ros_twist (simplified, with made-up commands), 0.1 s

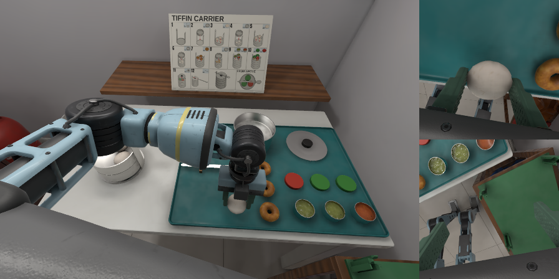R 368 -342 317, 0 -1 -100, 0 -100 1, 110. L 394 2 63, -19 -3 -98, 14 -99 1, 53. Base. Head 16 49. Camera 178 21 572, 63 18 -76, 27 -96 0

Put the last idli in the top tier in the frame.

right_twist: {linear: {x: 0.000, y: 0.000, z: 0.000}, angular: {x: 0.00, y: 0.00, z: 0.00}}
right_gripper: {position: 0.110}
left_twist: {linear: {x: 0.021, y: 0.186, z: 0.133}, angular: {x: -0.08, y: -0.07, z: -0.47}}
left_gripper: {position: 0.051}
cmd_vel: {linear: {x: 0.000, y: 0.000}, angular: {z: 0.00}}
head: {pan: 0.00, tilt: 0.00}
